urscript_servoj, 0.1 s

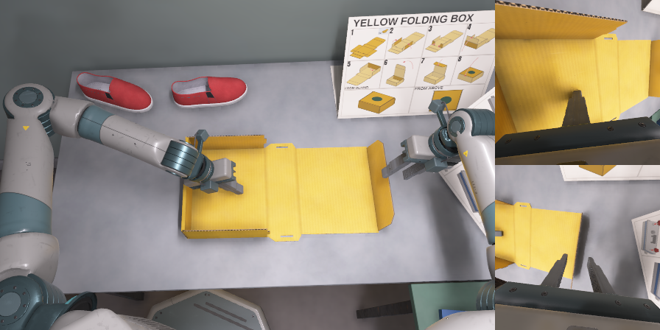R joints 90 46 -89 75 -75 89 6, 676 -324 113, -11 25 -96, 38 -88 -27, 50. L joints 83 40 -102 126 63 -54 117, 512 51 17, 19 -43 -88, 36 -81 47, 0. Torso joints 648. Base. Camera 200 -139 1080, 34 17 -93, 39 -92 -3
servoj([1.5664, 0.7995, -1.5595, 1.3136, -1.3067, 1.5504, 0.1009]) # right
rq_move(156) # right
servoj([1.4466, 0.6979, -1.7806, 2.2003, 1.0969, -0.9490, 2.0411]) # left
rq_move(255) # left
set_torso([0.648])
set_base([0.000, 0.000, 0.0000])

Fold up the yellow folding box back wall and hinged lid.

servoj([1.5278, 0.8032, -1.5759, 1.3741, -1.3529, 1.4876, 0.1536]) # right
servoj([1.4374, 0.6923, -1.7852, 2.1910, 1.0905, -0.9458, 2.0410]) # left
rq_move(254) # left
set_base([0.000, 0.000, 0.0003])
